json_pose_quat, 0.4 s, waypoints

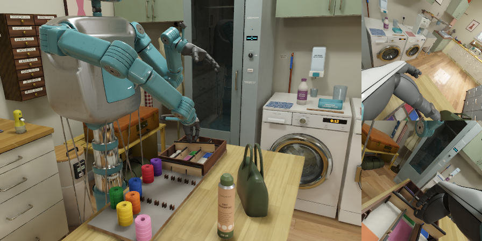R 448 30 97, -3 17 -98, -7 98 17, 6, tips 16 36 123, 22 57 125, 1 57 124. L 464 164 394, 67 -59 -45, -48 -81 35, 96, tips 15 12 123, 21 -106 124, 4 -106 125. Base. Camera 922 -1004 551, -43 85 -31, 90 44 -2
{"right": {"position": [0.448, 0.030, 0.097], "rotation": [0.014, 0.039, -0.995, -0.086], "gripper": 0.006, "thumb": [0.016, 0.036, 0.123], "index": [0.022, 0.057, 0.125], "middle": [0.001, 0.057, 0.124]}, "left": {"position": [0.464, 0.164, 0.394], "rotation": [0.281, 0.839, -0.135, 0.445], "gripper": 0.096, "thumb": [0.015, 0.012, 0.123], "index": [0.021, -0.106, 0.124], "middle": [0.004, -0.106, 0.125]}, "base": [0.000, 0.000, 0.000]}

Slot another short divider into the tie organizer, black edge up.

{"right": {"position": [0.463, 0.022, 0.110], "rotation": [0.003, 0.010, -1.000, 0.008], "gripper": 0.014, "thumb": [0.016, 0.032, 0.124], "index": [0.021, 0.061, 0.125], "middle": [0.003, 0.061, 0.125]}, "left": {"position": [0.464, 0.165, 0.394]}}
